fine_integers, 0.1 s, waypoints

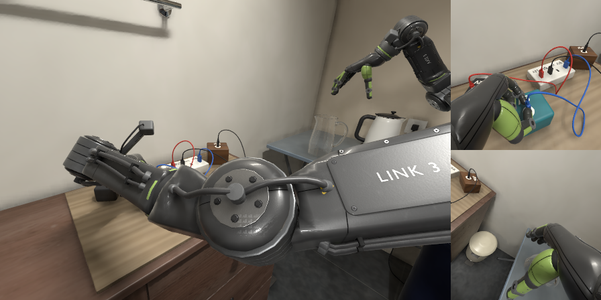R 413 -304 314, 0 0 -100, 100 0 0, 96, tips 15 -12 123, 21 106 124, 4 106 125, -13 107 122, -28 104 102. L 633 350 81, -6 -59 -80, -98 18 -6, 2, tips 19 -34 106, 18 -57 108, 6 -45 62, -10 -44 55, -22 -42 50. Base. Camera 162 550 378, 67 -64 -38, -68 -74 5
41266,-30382,31397,-22212,-22197,3,9600,1497,-1203,12307,2111,10564,12424,396,10632,12533,-1254,10667,12163,-2814,10435,10223,63315,35021,8097,16610,-20279,6111,216,1935,-3379,10602,1844,-5717,10815,639,-4474,6211,-1001,-4372,5538,-2191,-4192,5049,0,0,0

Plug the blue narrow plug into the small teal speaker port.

41352,-30387,31380,-22217,-22200,2,9600,1492,-1200,12307,2112,10562,12425,393,10631,12533,-1256,10666,12164,-2816,10434,10224,63245,34913,7505,16611,-20271,6016,35,2037,-5678,9102,2335,-3617,9216,637,-4476,6203,-1056,-4351,5571,-2222,-4189,5101,0,-10,1
